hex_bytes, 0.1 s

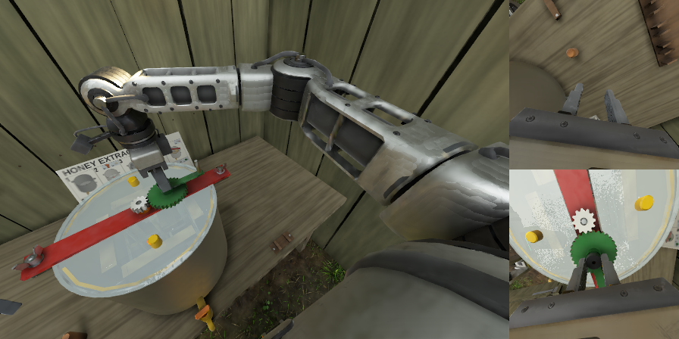R -220 305 274, 0 100 0, -58 0 81, 26. L -553 472 60, 0 100 0, -99 0 14, 40. Base. Head -28 44. Camera 668, 0 69 72, 100 0 0

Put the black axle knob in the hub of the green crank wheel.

80B8007FC8037FE5EAA01800800800800800800A1E800800800800800
